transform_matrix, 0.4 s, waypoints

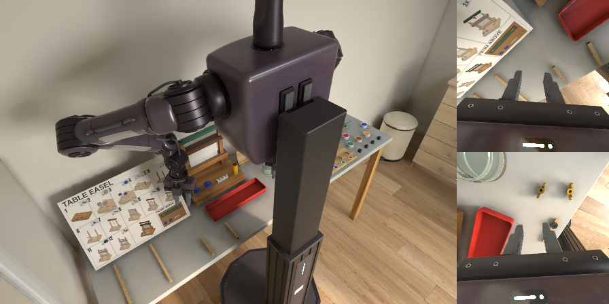R 169 -183 863, 0 -1 -100, -87 -50 0, 32. L 253 240 931, -3 8 -100, -71 -70 -4, 36. Base. Camera -460 452 1797, 64 -39 -66, -57 -82 -7
right matrix: 0.496 -0.869 -0.001 0.169 -0.869 -0.496 -0.005 -0.183 0.004 0.004 -1.000 0.863; gripper: 0.032
left matrix: 0.703 -0.710 -0.028 0.253 -0.707 -0.703 0.082 0.240 -0.078 -0.038 -0.996 0.931; gripper: 0.036
base: 0.000 0.000 0.000

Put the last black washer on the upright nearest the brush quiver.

right matrix: 0.032 -0.999 -0.005 0.107 -0.999 -0.032 -0.004 -0.174 0.004 0.005 -1.000 0.832
left matrix: 0.703 -0.710 -0.028 0.253 -0.707 -0.703 0.082 0.240 -0.078 -0.038 -0.996 0.932
